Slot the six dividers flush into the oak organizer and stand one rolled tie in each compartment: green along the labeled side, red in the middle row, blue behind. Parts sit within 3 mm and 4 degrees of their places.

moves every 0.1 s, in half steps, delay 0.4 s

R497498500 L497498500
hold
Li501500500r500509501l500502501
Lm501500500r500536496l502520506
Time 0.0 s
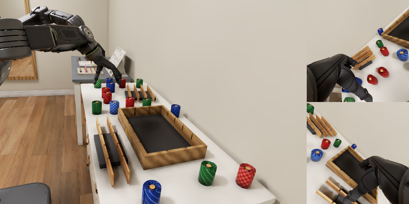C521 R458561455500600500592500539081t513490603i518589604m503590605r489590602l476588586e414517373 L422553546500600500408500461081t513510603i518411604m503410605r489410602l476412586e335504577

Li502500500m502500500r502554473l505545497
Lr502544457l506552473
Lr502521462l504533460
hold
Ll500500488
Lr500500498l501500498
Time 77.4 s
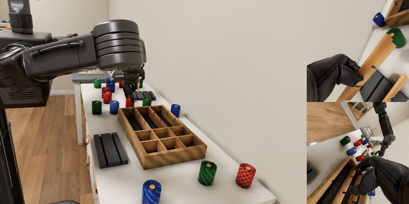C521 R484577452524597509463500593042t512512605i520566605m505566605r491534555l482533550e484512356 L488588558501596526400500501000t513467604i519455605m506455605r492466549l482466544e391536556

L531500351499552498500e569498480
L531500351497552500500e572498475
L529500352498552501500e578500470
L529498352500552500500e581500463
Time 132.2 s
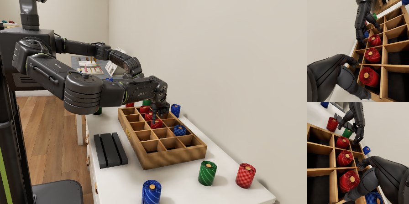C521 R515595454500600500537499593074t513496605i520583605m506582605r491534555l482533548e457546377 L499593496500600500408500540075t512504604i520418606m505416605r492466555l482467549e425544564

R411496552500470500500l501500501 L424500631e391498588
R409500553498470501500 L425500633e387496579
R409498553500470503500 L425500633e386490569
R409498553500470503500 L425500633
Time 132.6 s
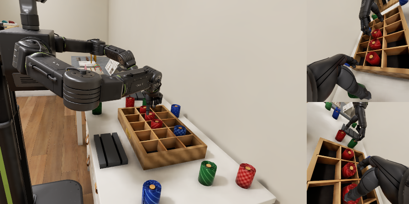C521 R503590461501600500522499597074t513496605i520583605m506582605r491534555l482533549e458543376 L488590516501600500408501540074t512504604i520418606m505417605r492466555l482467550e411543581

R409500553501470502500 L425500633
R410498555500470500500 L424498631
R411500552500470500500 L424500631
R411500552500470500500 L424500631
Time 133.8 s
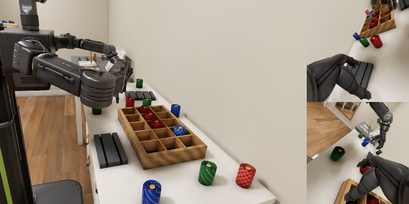C521 R461590486500600500473500596074t513496605i520583605m506582605r491534555l482533550e467547391 L453590579500600500408500540074t512504604i520418606m505417605r492466555l482467550e357539600

R417512547501472502500e519510577 L427502629
R431526538500474500500 L431514621501502502500
R449540526500476500500 L438528607
R470546514500482500500 L458546572
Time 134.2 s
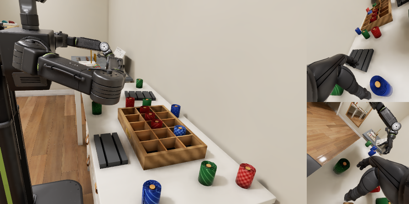C521 R449590494500600500459500591074t513496605i520583605m506582605r491534555l482533550e470549400 L442590598500600500408500540074t512504604i520418606m505417605r492466555l482467550e349538599

R485544504501488502500 L476554540
R494530499 L490542513
hold
hold
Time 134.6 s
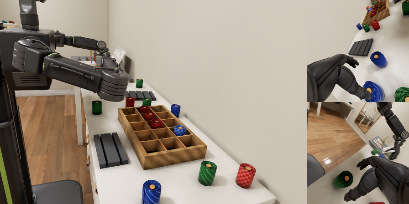C521 R437593501500600500446500584074t513496605i520583605m506582605r491534555l482533550e472551411 L431592618500600499409500541074t512504604i520418606m505417605r492466555l482467550e345538598

L497502497502500499500
hold
hold
hold
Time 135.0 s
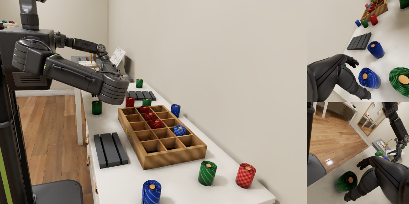C521 R435599502499600500441500581074t513496605i520583605m506582605r491534555l482533550e472554413 L428599623500600500409500541074t512504604i520418606m505417605r492466555l482467550e346539599

hold
hold
R501500494 L501496494
R501500492
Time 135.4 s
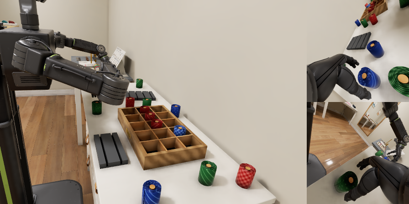C521 R435599502499600500441500581074t513496605i520583605m506582605r491534555l482533550e472555413 L428600623500600500409500541074t512504604i520418606m505417605r492466555l482467550e346539598

L501496494
hold
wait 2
R499520498t500503500i500496500m500496500 L499518496t500496500i500503500m500505500
R500538497t500504500i500495500m500495500 L501536494t500495500i500504500m500506500
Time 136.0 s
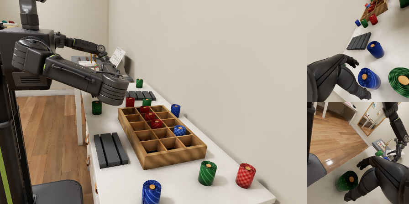C521 R436599501499600500441500581074t513496605i520583605m506582605r491534555l482533550e472555412 L429599623500600500409500541074t512504604i520418606m505417605r492466555l482467550e346539599

R500542497t500504500m500495500 L501542494t500495500
R500532497t499504500i500496500m500496500 L502532496t500496500i500503500m500503501
Rt499502500i500499500m500499500 Lt500497500i500501500m500502500
R497508497t500511501i500495501m500495500r500500499l500500499 Lt500488500i500505500m500506499r500500499l500500499
Rt500501500i500499500m500499500r500500501l500500501 Lt500499500i500499500m500501500r500500501l501500500
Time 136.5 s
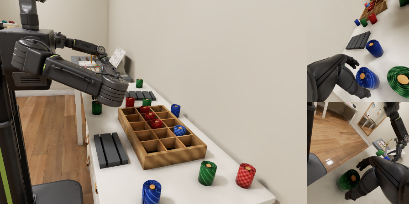C521 R436604501499600500442500581066t513499605i520578605m506578605r491534555l482533550e471557412 L429604622500600500409500541065t513500604i520421606m505423605r492466555l482467550e347540599

Rt501510500i500494500m500494500r500500499l500500499 Li500501500
Rt500497499i500501499m500502500r500500501l500500501 Lt500505500m500497501r500500501l500500501
hold
Rt499500500i500497500m500495500 Lt500496500i500503500m500505500
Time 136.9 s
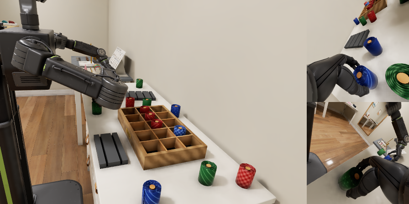C521 R436606501499600500441500581055t513506605i520574606m506574605r492534555l482533549e471558412 L429606622500600500409500541054t513492605i520425606m505427605r492466555l482467549e347541599

Rt500504500i500494500m500495500 Li500503500m500505500
Rm500495500 Li500503500m500505500
Rt500504500i500495500m500495500 Lt500496500i500504500m500505500
Rt500498500i500501500m500495500 Lt500496500m500505500
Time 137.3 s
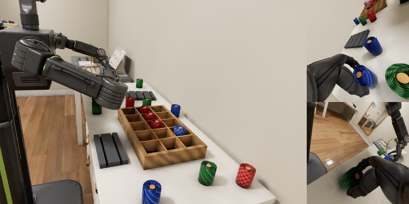C521 R436606501499600500441500581057t513505605i520575605m506575605r492534556l482533550e471558412 L429606622500600500409500541060t513497605i520424606m505424606r492466556l482467550e347541599

Rt500504500i500498500m500498500r500500499 Lt500501500i500504500m501500500
Rt501516498i499493499m500495498r500500498l500500498 Li500504500
Rt502527495i499487498m499490497r500500497 Lt500499500i500500499m500501500
Rt502528495i499487499m499488497l501500498 Lt501487499i499503499m500507498r500500498l500500499
Rt502528494i499484498m500486497r500500498l501500498 Lt501476496i499508499m499512497l501500498
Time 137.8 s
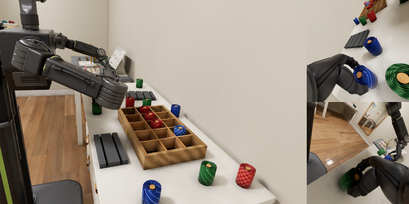C521 R436606501499600500441500581050t513506605i520570605m506568606r492534556l482533550e471558412 L429606622500600500409500541049t513492605i520429606m505431606r492466556l482467550e347541599

Rm500485497r500500498 Lt502471494i499513499m500514496r500500497
Rt502528494m500486497r500500498l500500498 Ll501500498
R499490498r500500498l500500498 L497484497t502472494i499515498m500516496r500500498l500500498
R499474498 L497460497r500500498l500500498
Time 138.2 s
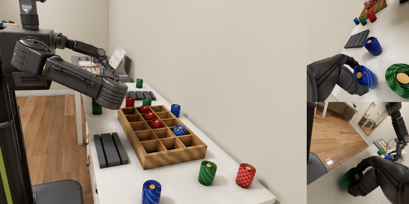C521 R436606501499600500441500581046t513510605i520569605m505568605r492534553l482533548e471558412 L429606622500600500409500541048t513491605i520430605m505432605r492466555l482467550e347541599

R499454498r500500498l500501498 L499428496r500500498l500500498
R497434497 L502396493
R501418494502504499500 L514386476r500500498l500499498
R507408489500512500500r500501498l500501498 L534394449
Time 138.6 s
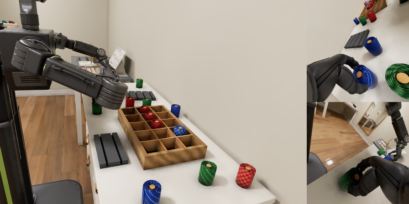C521 R436606501499600500441500581046t513509605i521568605m505568605r492533551l482533546e471558412 L429606622500600500409500541046t513490604i520431605m505432605r492466553l483467548e347540599

R519410476500522500500e504446471 L554422420
R536424458500526500500e496452447 L572454398r500499498l500499498
R550444441500528500500e485460422 L582478385
R560468428500528500500r500501500 L585490379
